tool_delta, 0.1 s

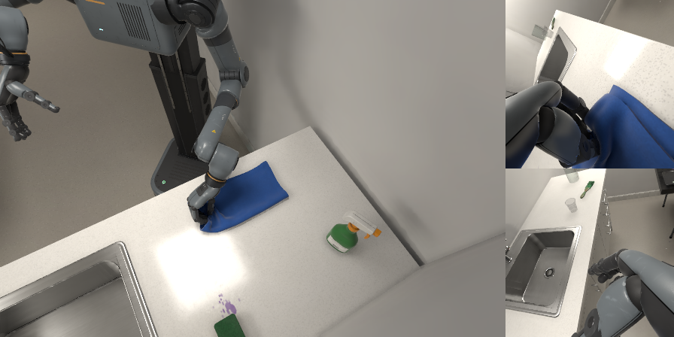R -517 626 466, 57 65 -51, -82 41 -40, 96, tips 17 -13 122, 29 106 124, 6 107 125, -18 107 121. L -129 961 355, 16 93 -34, 89 2 45, 7, tips 16 -33 124, 25 -61 125, 6 -53 125, -13 -57 121. Camera 1890, 2 88 48, 100 -3 0

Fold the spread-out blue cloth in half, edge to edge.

R500500500 L500502502500500500493t501496500i499506500m500505500r500504500
